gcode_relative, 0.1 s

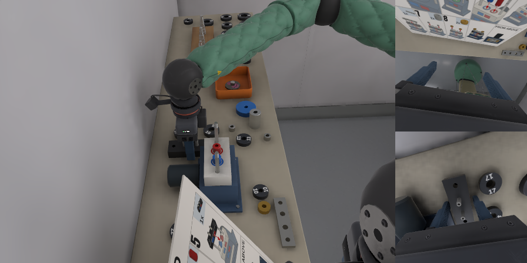R 833 -195 17, 0 0 -100, 15 -99 0, 54. L 553 264 233, 0 0 -100, 0 -100 0, 110. Camera 666 402 633, 18 -72 -67, -98 -17 -8

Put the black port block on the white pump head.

T1 G91 G1 X0.0 Y0.0 Z0.0 A0.0 B0.0 C0.0 S13.9
